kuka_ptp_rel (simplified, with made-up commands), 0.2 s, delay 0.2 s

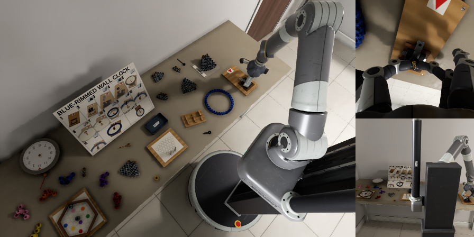R joints 45 47 -9 106 7 30 6, 379 -423 44, 1 -3 -100, 22 -97 3, 15, tips 0 -21 158, 30 100 174, 0 17 160, -30 100 174. Torso joints 833. Base. Camera 267 484 1049, 23 -37 -90, -75 -66 8

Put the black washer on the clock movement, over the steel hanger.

PTP_REL {A1 0.08, A2 0.36, A3 0.12, A4 -0.03, A5 0.19, A6 -0.42, A7 0.04}
GRIP(0.0)
